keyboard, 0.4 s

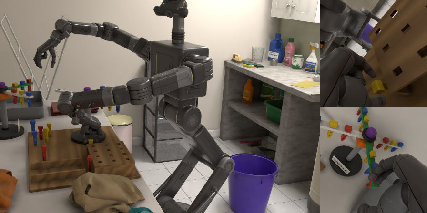R -579 418 1940, 0 100 0, -85 0 -52, 44, tips 15 18 124, 24 76 126, 6 76 125, -10 40 66, -22 39 60. L -280 658 1536, -10 97 24, -93 0 -37, 21, tips 15 -22 124, 15 -72 125, 7 -43 74, -10 -40 66, -21 -39 60. Base. Camera 1542, 1 30 95, 100 -4 0

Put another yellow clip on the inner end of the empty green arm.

L> x8 thumb 0 -6 0 index 0 4 0
